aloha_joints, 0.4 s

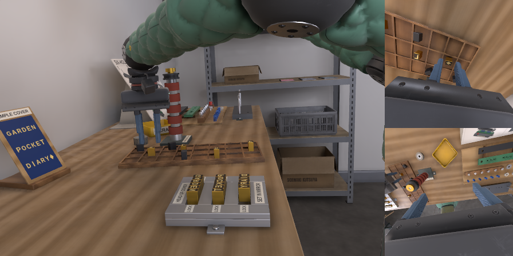R joints 129 42 -105 92 -62 100 -131, 766 -233 329, 0 0 -100, 0 -100 0, 110. L joints 108 33 -104 97 104 -84 -22, 803 90 56, 0 0 -100, 99 11 0, 29. Torso joints 480. Camera 610 861 234, 11 -97 -20, -99 -10 -7
[1.879, 0.582, -1.816, 1.698, 1.807, -1.467, -0.384, 0.26, 2.248, 0.734, -1.839, 1.612, -1.077, 1.746, -2.287, 1.00, 0.480]

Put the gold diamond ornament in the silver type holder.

[1.869, 0.584, -1.818, 1.701, 1.798, -1.461, -0.391, 0.26, 2.248, 0.734, -1.839, 1.612, -1.077, 1.746, -2.287, 1.00, 0.480]
